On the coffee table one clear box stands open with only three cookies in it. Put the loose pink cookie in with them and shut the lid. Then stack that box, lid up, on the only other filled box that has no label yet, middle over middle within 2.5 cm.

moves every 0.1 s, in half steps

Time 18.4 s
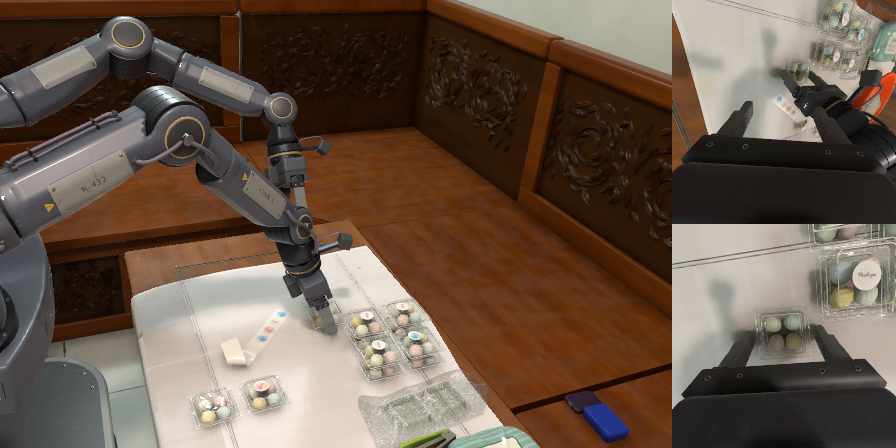C529 R506695501532594511532500405084e446583458 L490660529520584450531447421086e405582557

hold
R498500499500500500497
R498498499500500500496
hold
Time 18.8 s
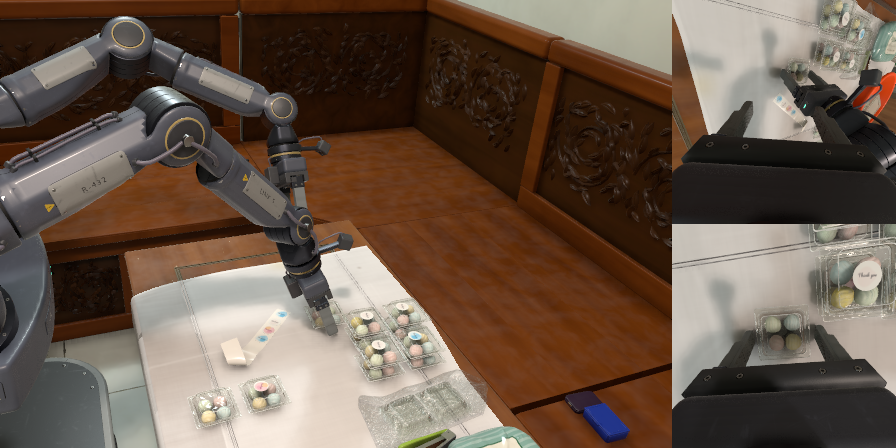C529 R506695501532594511532500405083e446583458 L490660529520585450531447421086e405582557

L498498499
R501498498500500500497
hold
R498498499501500498497
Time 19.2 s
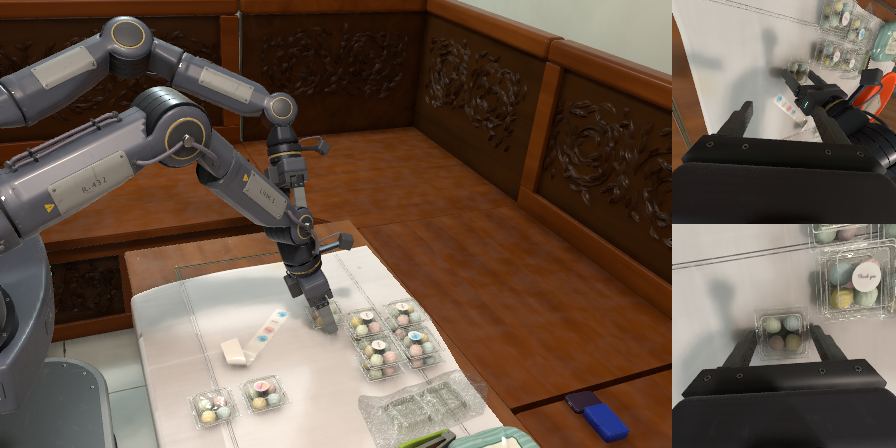C529 R506695501532594511532500405077e446583458 L489660529520585450531447421086e405582557

hold
R498498499500500500497
hold
R500500500500500500497
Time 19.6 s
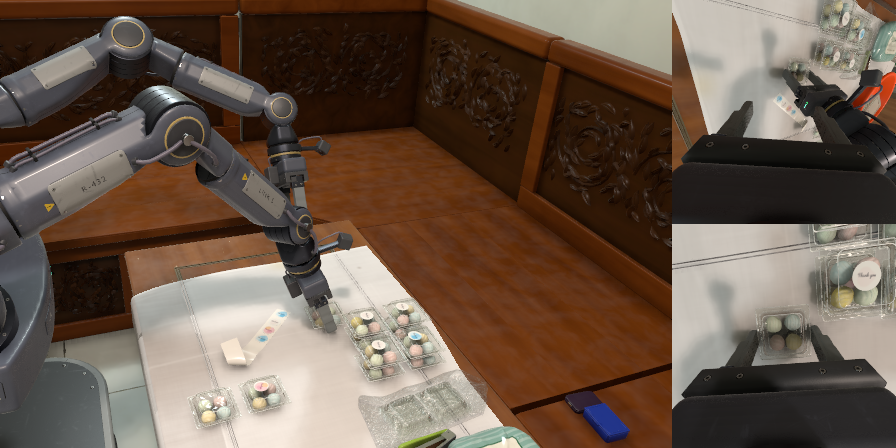C529 R506695501532594511532500405072e446583458 L489660529520585450531447421086e405582557

hold
hold
R499500497500500500496
R499498497500500500509
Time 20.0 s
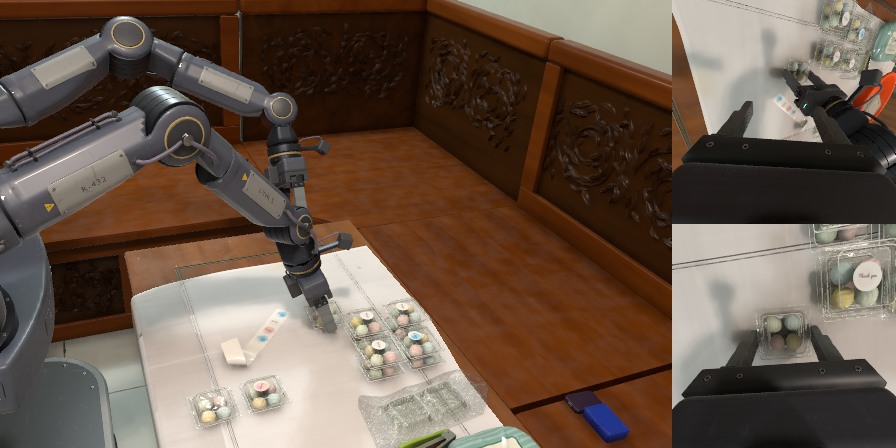C529 R506695501532594511532500405071e446583458 L489660529520585450531447421086e405582557

hold
hold
hold
hold
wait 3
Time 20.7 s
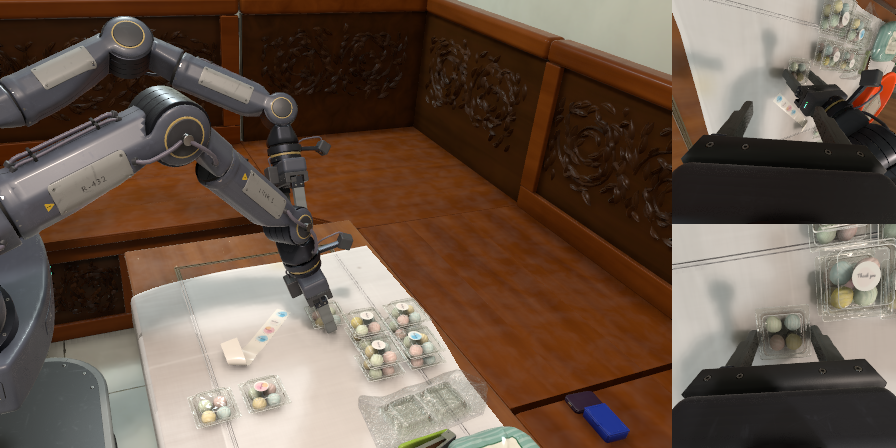C529 R506695501532594511532500405072e446583458 L489660529520585450531447421086e405582557

R498498499
hold
hold
hold
